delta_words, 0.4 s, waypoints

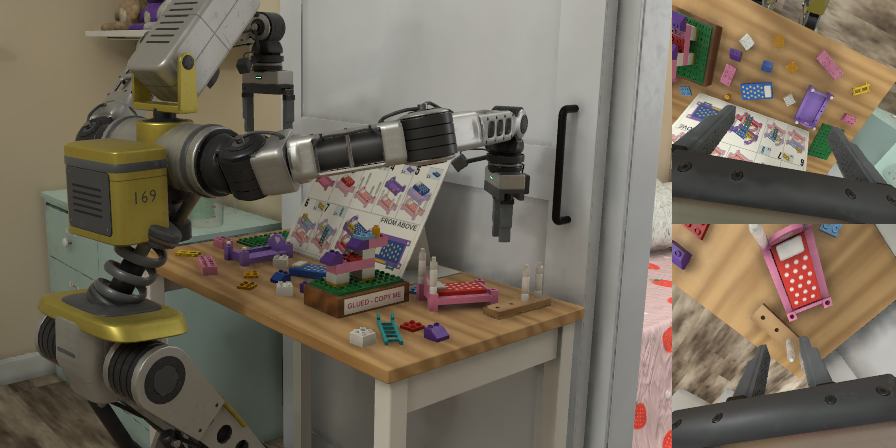R 316 347 1512, 0 100 1, -7 -1 100, 36. L -143 175 1743, 0 100 0, -74 0 68, 110. Base. Camera 498, 0 21 98, 100 -1 0

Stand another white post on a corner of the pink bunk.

R right 52 down 34 away 5 ccw 2 L right 0 tipaway 0 B500500500
